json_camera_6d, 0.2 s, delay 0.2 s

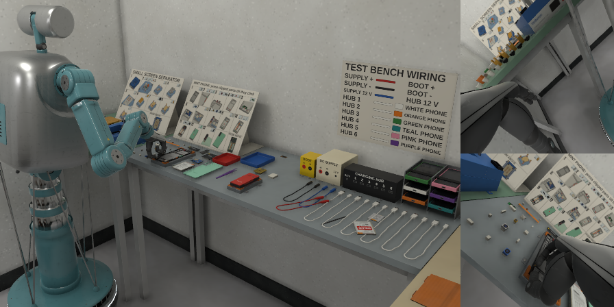R -311 20 1999, 0 94 35, 67 -26 70, 5, tips 18 32 107, 19 60 107, 6 44 65. L -930 63 2175, 1 93 36, -67 27 -70, 96, tips 15 12 123, 21 -106 124, 4 -106 125. Base. Camera 1543, -1 -93 -36
{"right": {"position": [-0.311, 0.020, 1.999], "rotation": [-0.744, -0.237, 0.625, 0.669, -0.262, 0.696], "gripper": 0.005, "thumb": [0.018, 0.032, 0.107], "index": [0.019, 0.060, 0.107], "middle": [0.006, 0.044, 0.065]}, "left": {"position": [-0.930, 0.063, 2.175], "rotation": [0.746, 0.230, -0.625, -0.666, 0.271, -0.695], "gripper": 0.096, "thumb": [0.015, 0.012, 0.123], "index": [0.021, -0.106, 0.124], "middle": [0.004, -0.106, 0.125]}, "base": [0.000, 0.000, 0.000]}

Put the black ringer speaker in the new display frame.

{"right": {"position": [-0.310, 0.020, 2.000], "rotation": [-0.744, -0.237, 0.625, 0.669, -0.261, 0.696], "gripper": 0.004, "thumb": [0.018, 0.032, 0.107], "index": [0.019, 0.060, 0.108], "middle": [0.006, 0.044, 0.065]}, "left": {"position": [-0.930, 0.063, 2.175], "rotation": [0.746, 0.231, -0.625, -0.666, 0.271, -0.695], "gripper": 0.096, "thumb": [0.015, 0.012, 0.123], "index": [0.021, -0.106, 0.124], "middle": [0.004, -0.106, 0.125]}, "base": [0.000, 0.000, 0.000]}
